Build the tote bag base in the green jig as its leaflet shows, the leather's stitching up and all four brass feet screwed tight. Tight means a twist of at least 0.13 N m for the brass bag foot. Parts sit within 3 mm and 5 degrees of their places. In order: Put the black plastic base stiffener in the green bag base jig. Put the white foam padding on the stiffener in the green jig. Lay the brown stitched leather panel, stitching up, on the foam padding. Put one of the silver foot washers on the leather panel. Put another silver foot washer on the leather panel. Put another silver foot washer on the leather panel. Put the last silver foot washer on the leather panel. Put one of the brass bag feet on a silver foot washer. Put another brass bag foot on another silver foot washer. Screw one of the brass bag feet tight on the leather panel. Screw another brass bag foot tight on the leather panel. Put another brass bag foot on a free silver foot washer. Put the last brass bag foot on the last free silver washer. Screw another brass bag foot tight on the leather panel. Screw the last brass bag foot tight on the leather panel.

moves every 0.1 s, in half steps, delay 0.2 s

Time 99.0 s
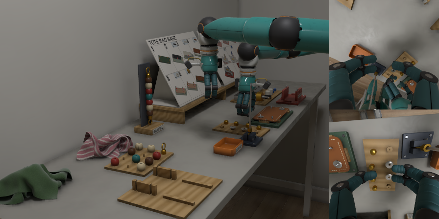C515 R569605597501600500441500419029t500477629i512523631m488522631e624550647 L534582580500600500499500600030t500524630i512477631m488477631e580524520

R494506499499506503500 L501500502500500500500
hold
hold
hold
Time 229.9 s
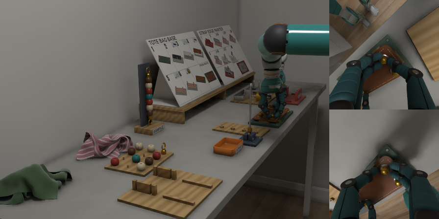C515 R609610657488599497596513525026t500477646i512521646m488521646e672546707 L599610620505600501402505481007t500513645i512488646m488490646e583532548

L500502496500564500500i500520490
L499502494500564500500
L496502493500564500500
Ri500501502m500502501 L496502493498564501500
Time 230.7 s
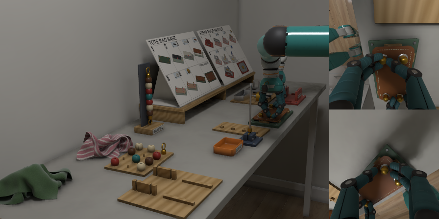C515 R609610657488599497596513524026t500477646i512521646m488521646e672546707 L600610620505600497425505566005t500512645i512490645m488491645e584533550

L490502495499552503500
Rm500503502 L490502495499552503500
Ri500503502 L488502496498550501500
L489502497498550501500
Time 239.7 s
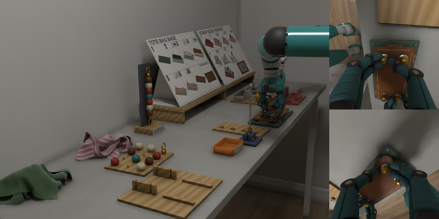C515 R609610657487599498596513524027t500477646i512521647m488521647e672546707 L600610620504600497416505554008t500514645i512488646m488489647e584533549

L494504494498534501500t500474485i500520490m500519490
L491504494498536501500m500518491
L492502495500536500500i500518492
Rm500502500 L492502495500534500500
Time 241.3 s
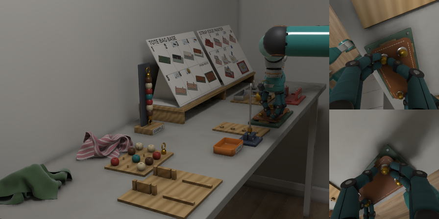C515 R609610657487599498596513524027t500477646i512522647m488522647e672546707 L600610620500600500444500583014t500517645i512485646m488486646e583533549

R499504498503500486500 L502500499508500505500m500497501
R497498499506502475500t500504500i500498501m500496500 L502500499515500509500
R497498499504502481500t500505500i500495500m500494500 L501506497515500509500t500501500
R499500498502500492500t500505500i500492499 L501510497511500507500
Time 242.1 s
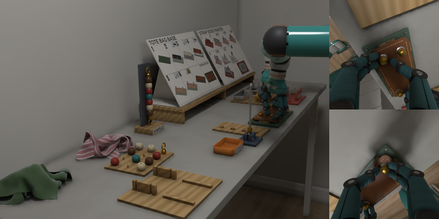C515 R609610657502600501597497524014t500484646i512515647m488515647e663546703 L600610620493599510444487582025t500522645i512480646m488480646e582532544

R500502500499526498500i500497499m500499499
R500502500500550500500t500512495i500492496m500492496e501498502
R499502498500562500500t500523490i500486493m500485493
R498502497500562500500t500524489i500485493m500485493 Li500498502m500497502
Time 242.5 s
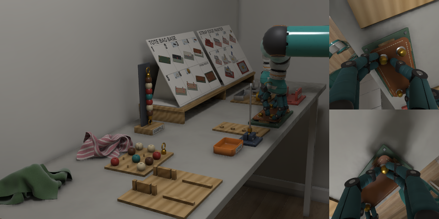C515 R609610657505600501599495511010t500484645i512511647m488511647e663546703 L600610620493599510444488582026t500522645i512479646m488480646e582532545

R498502497500562500500t500520491m500486494 Li500497502
R498504497500562500500t500522489i500483492m500485493
R497504495500564500500t500524487i500481491m500483492
R495504496498564501500t500527485i500479490m500481491 Lm500497501
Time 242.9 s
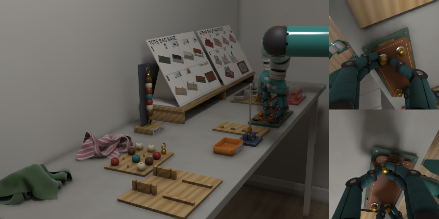C515 R609610657505600499593495464006t500487645i512511646m488510646e664547703 L600610620493599510444488582026t500522645i512479647m488479647e582532545

R495504496498558501500
R495504496498552501500
R493504497500550500500m500483492 Li500497501
R493504497501552502500
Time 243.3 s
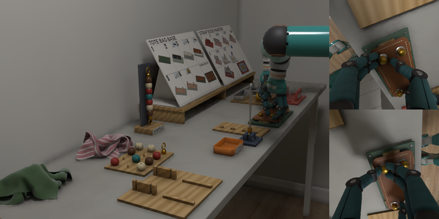C515 R608610657504600497569495427005t500487645i512511646m488508645e665548704 L600610620493599510444488582026t500522645i512479647m488479647e582532545

R493504497499552503500 Lm500496501
R494504499499550503500e505498504
R493504500499550503500
R493504500499550503500
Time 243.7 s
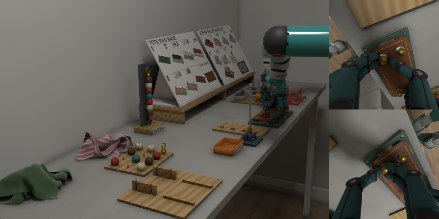C515 R609610658503600496536495407004t500487645i512511646m488507645e666548704 L600610620493599510444488582026t500522645i512479646m488479646e582532545

R493504500501552502500m500486493
R493504500501548502500 Li500496501
R493504500499530503500
hold
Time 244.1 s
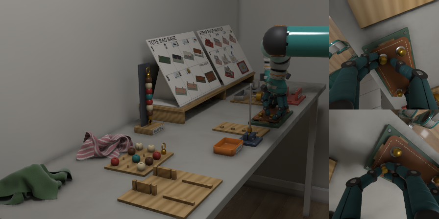C515 R609610658501600496500496400004t500488645i512511646m488506645e667549705 L600610620493599510444487582026t500522645i512479646m488479646e582533545

Li500496502m500496502
hold
R491502501501504502500
R494502501501522502500m500488494 Lm500495501
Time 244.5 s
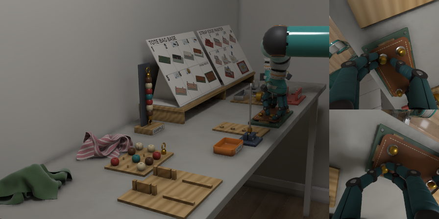C515 R609610658500600495491495401004t500488645i512511646m488506645e667549705 L600610620493599510444487582026t500522645i512479647m488479647e582533545

R494504501501542502500
R494504501500552500500
R495502503500554500500
R495502503501554502500
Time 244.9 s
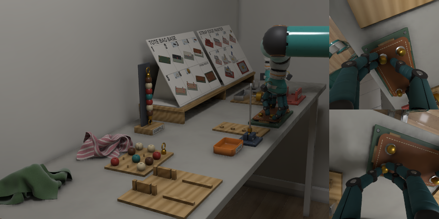C515 R609610658499600496470496405003t500488645i512511646m488506645e668550705 L600610620493599510444487582027t500522645i512479647m488478647e582533545

R495502503501554502500
R495502503501554502500
R496502505501554502500 Lm500496501
R496502505501554502500
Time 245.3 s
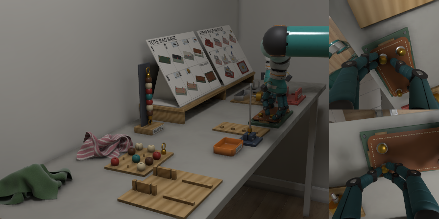C515 R609610658498600496436495423003t500488645i512511646m488505645e669551706 L600610620493599510444487582027t500522645i512479647m488478647e582533545

R496502505500550500500t500527484m500490495e500498500 Li500495501
R494502506500534500500 Lm500497501
hold
hold
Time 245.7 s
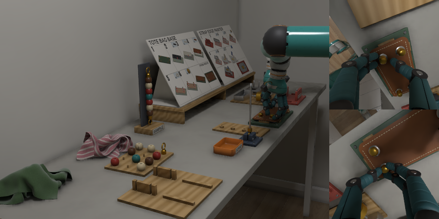C515 R609610658496600497413495451003t500488645i512511646m488505644e670551706 L600610620493599510444487582027t500522645i512479647m488478647e582533545

R496500500504500495500t500521489i500483492m500493497
R498498497506500491500t500507497i500494498m500498499
R498498497506500494500t500499500i500501500m500501500
Rt500498500i500502500m500502500
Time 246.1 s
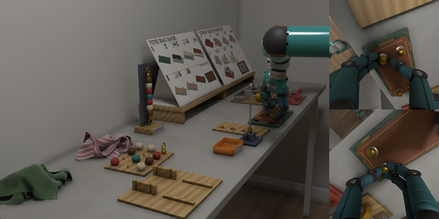C515 R609610658498600499411498454003t500488645i512512646m488505644e667551705 L600610620493599510444487582027t500522645i512478646m488478646e582533545

Rt500497500i500502500m500505501
Rt500497499i500503499m500507501
Rt500494500i500505500m500514502 Lm500498501
Rm500516503 Li500496501
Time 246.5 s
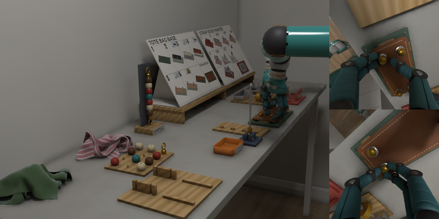C515 R609609658500600501411500454009t500484645i512515647m488506644e667550704 L600610620493599510444487582027t500522645i512478647m488477647e582532545

R500500500t500498500m500514502
Rm500504501 Lm500499501
Rt500500501m500499500 Lm500499502
R500500500t500500501
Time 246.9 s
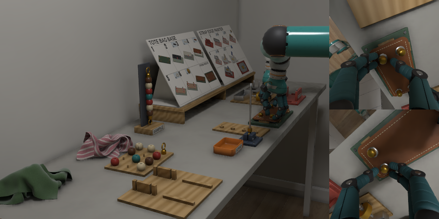C515 R609609657500600500411500454024t500480645i512519647m488522646e666551704 L600610620493599510444487582027t500522645i512478646m488478646e582533545

hold
L500510500i500497501
R498502501499494498500m500499500
R498500501499460498500
R499500503500424500500 Li500498501
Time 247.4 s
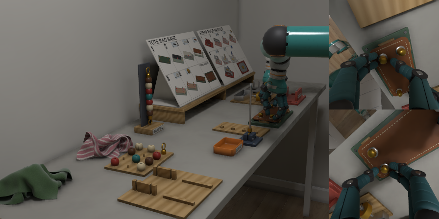C515 R609609657500600500412500452023t500480646i512519647m488520646e666551704 L600610620493599510444488582027t500522645i512477647m488478647e582533545

R499500503500408500500 Lm500498501
R500500500498404501500 Li500499501
R498500501498404501500
R498500501500404500500
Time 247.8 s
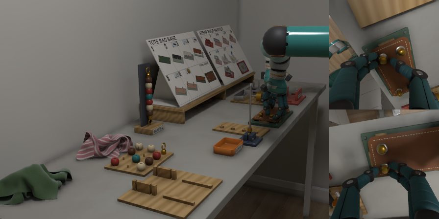C515 R609609657500600500458500409022t500480646i512519647m488519646e666549705 L600610620493599510444488582027t500522645i512477647m488479647e582533545

R498500501500404500500
R498502501498404501500t500505500i500496500m500497500e498488501 Li500499501
R498504501499404503500t500506500i500495500m500496501 Lm500498500
R498504501498410501500t500506500i500495500m500496501 Li500500501
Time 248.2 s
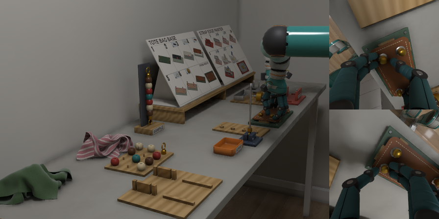C515 R609609658501600500528500404021t500481646i512519647m488518646e666547705 L600610620493599510444488582027t500522645i512478647m488479647e582533545

R497504499496442498500t500506500i500495500m500495500
R497504499492478495500t500501500i500495500m500494500
R499502498494496494500i500495500m500494500
R500502500t500508497i500496498m500496498
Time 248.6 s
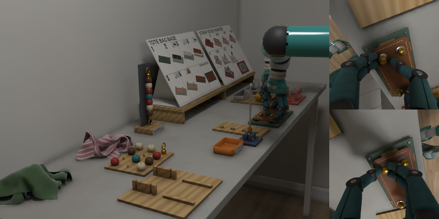C515 R609610658502600497566496425010t500486646i512513647m488513647e666547705 L600610620493599510444488582027t500522645i512478647m488478647e582532545

R497504499t500519492i500489495m500489495
R497504499500504500500t500528485i500482491m500483491 Li500500501
R498502497500516500500t500529483i500480490m500480490
R496504498500528500500
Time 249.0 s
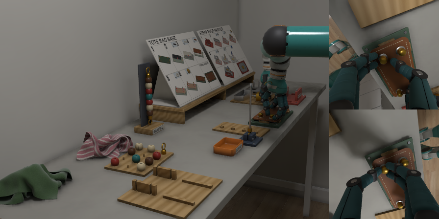C515 R609610658504600496565495425006t500488646i512512646m488511646e665547704 L600610620493599510444488582027t500522645i512478647m488478647e582532545

R495504496500534500500i500480490m500482491
R495504496500536500500t500527484
R496504498500538500500
R496504498500536500500m500486493 Lm500499501
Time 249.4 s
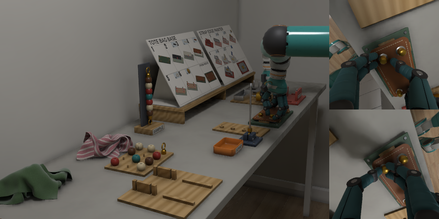C515 R608610658503600496547495412004t500488645i512512646m488508645e665548704 L600610620493599510444488582027t500522645i512478647m488478646e582532545

R496504498499522503500 Li500500501
R495504496499510503500
R495504496 Li500500501
Rm500487494
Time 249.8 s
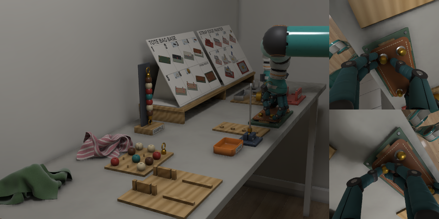C515 R608610658502600496532495405004t500488645i512511646m488508645e666548705 L600610620493599510444488582027t500522645i512478647m488478647e582532545

Rt500521489i500485493m500490496
R501500497504500502500t500507497i500495498m500497499
R503498498509500504500t500499500i500501500m500501500
Rt500498500i500502500m500502500
R501500502503502501500t500498500i500502500m500503500
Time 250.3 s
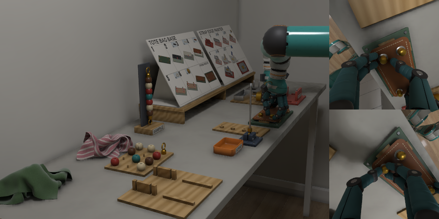C515 R609610658501600498532497405006t500487645i512512646m488509645e666548705 L600610620493599510444488582027t500522645i512479647m488479647e582533545

R501500502t500497499i500503500m500504500
Rt500494499i500506500m500509501
Rt500495500m500510501
Rt500498500i500502500m500507501
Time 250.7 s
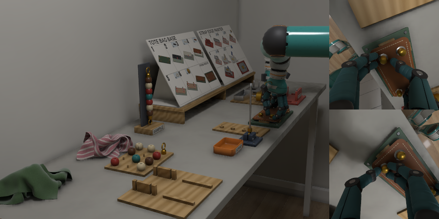C515 R609610658501600500531500405013t500483645i512516646m488512645e666548705 L600610620493599510444488582026t500522645i512479647m488479647e582532545

R500500500507500503500t500497501i500502501m500505501 L497506502492500495500
R500500500513500506500i500502500 L495498503483500487500t500499500i500502500m500501500
R501504497516500507500t500498500m500501500 L497496502483500487500t500496500i500506500m500505500
R501510497515500505500i500501500 L499498503m500506499
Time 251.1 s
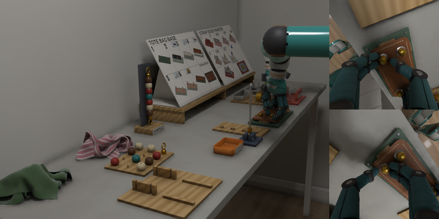C515 R609610658499600503531503405024t500479646i512520647m488521646e665548704 L600610620496600506444493582027t500522645i512479647m488478647e583533547

R502510499509500504500 L500504500495500496500t500496501i500506500m500506500
Rm500501501 L500506500492500495500t500496501i500506500m500505500
R499508503502500499500i500502501 L499504503492500495500t500495500i500506500m500505500
L499502503t500494500i500506500m500506500
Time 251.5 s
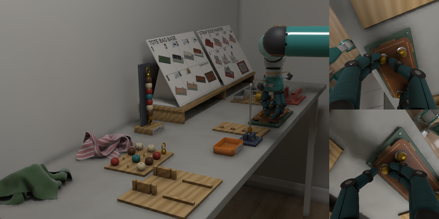C515 R609610657495599512531513406025t500478645i512520646m488520646e663548703 L600610620501600498444502583016t500518646i512485647m488484647e584534550

L497502499t500499500i500501500m500505500
R501510502m500502501 L496502498t500492497i500507497m500506498
Ri500503501 L494502499500512500500t500482491i500515493m500513494
Ri500503502 L494504499500532500500t500475486i500519490m500518490
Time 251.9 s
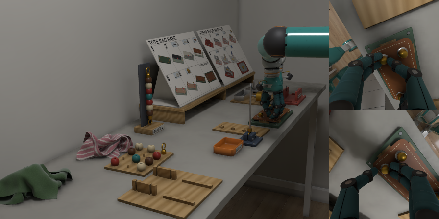C515 R609610657496599512531513406026t500478645i512520646m488521646e663548703 L600610620503600496444505583010t500515646i512488648m488488648e584534550

Rm500502502 L493504500500542500500t500477487m500517491
Rm500503502 L493504500500546500500t500475486i500520491m500519491
Ri500504502 L493502500501546502500t500474485i500515493m500521490e501494502
L493502500501546502500
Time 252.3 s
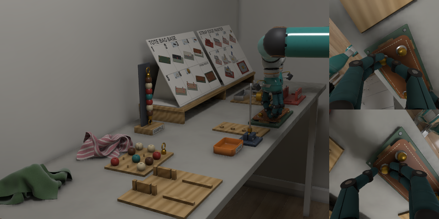C515 R609610657496599512531513406026t500478645i512520646m488521646e663548703 L599610620503600495464505593004t500512645i512494645m488489646e584534551

L493504500501548502500
L493504500501548502500
Rm500503501 L491504501501534502500
hold
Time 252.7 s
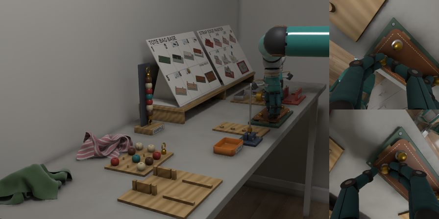C515 R609610657495599512531513406026t500478645i512521647m488521647e663548703 L600610620501600495497505600004t500512645i512493645m488489646e584533551

Ri500505501
Rm500504501
Ri500505502 Lt500477487i500516492m500518491
Ri500505502 L493502500503502501500t500489495i500507497m500508497
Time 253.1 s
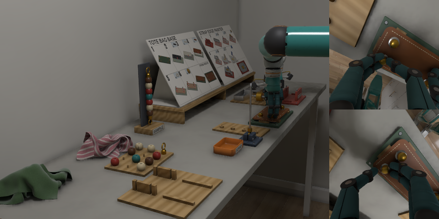C515 R609610657495599512531513406026t500478645i512521646m488521647e663548703 L600610620500600495508505600004t500512644i512492646m488490646e584533552

L499498498509502499500t500501500i500499500m500499500
L502498499509500499500t500502500i500498500m500498500
Lt500502500i500498500m500497500
Ri500506502 Lt500503500i500496500m500497500
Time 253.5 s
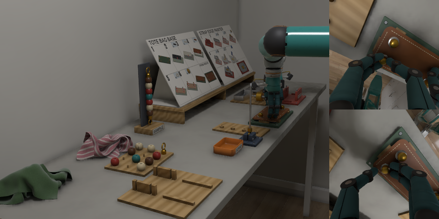C515 R609610657496599512531513406026t500478645i512521646m488521646e663548703 L600610620500600499508501600008t500514645i512491646m488488646e583533549

Lt500506500i500491500m500495500
Lt500505500i500490500m500494500
Lt500502500i500492500m500496500
R501510502 L498498501i500497500
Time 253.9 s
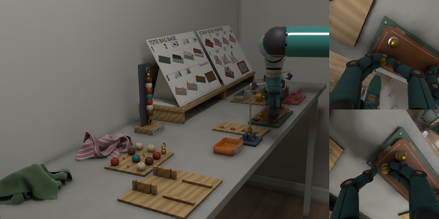C515 R609610657496599512531513406026t500478645i512521646m488521646e663548703 L600610620500600500508500600018t500519645i512484646m488483646e583533549

R501506502m500504501 L498494501i500500501
R501498502i500506502m500504502 L498488501
R500484500 L500478500t500501500
R504466502t500494500i500511501m500507500 L501464494t500507500i500494500m500494500
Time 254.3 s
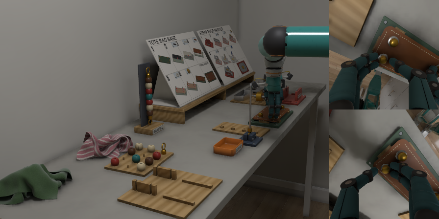C515 R609610658496599512531513406027t500478645i512522647m488522647e663547703 L600609620500600500508500600023t500520645i512479646m488480646e583533549

R515444509494500499500t500493500i500504499m500504499 L504444481t500509500i500492500m500492500
R528426518491500496500i500501498e535450523 L508428467500500500500m500493500
R539414528487500494500i500498498m500500499 L515416455
R541418528487500494500 L516418450
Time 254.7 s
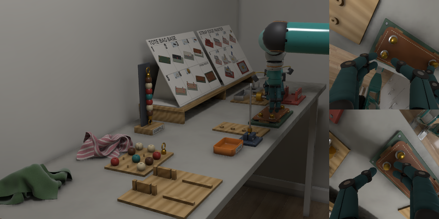C515 R611600659497599510531510406040t500472645i512530648m488528647e667540706 L600599618500600500508500600036t500527645i512474647m488475646e582525544

R534438524488500496500i500499500 L511438460
R520464513492500495500 L507464477
R507486507 L504486491
hold
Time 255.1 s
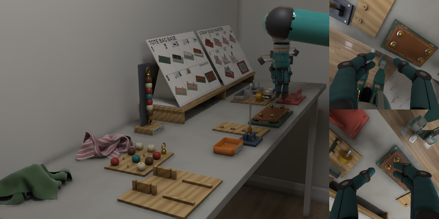C515 R619585664499600501531501405040t500471645i512528646m488528647e677532710 L603584609500600501508499600040t500529645i512472647m488472646e582517536

L498502501500500500500
hold
L500500500
hold
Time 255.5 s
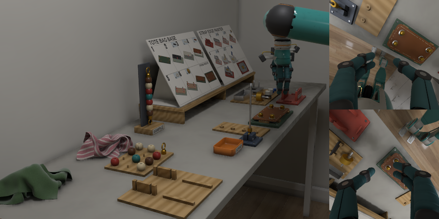C515 R620584664500600500531500405040t500471645i512528647m488528647e677532710 L603582608500600500508500600040t500529645i512472647m488472646e582517536

hold
hold
hold
hold
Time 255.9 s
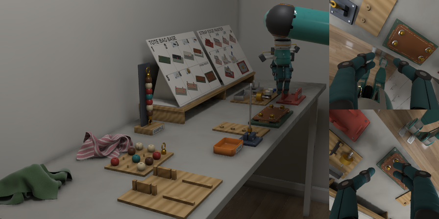C515 R620584664501600500531500405040t500471645i512528647m488528647e677532710 L603582608500600500508500600040t500529645i512472647m488472646e582517536

hold
hold
hold
hold
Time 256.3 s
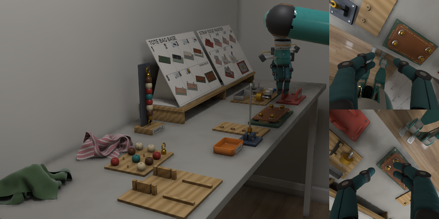C515 R620584664500600500531500405040t500471645i512528647m488528647e677532710 L603582608500600500508500600040t500529645i512472647m488472646e582517536

done
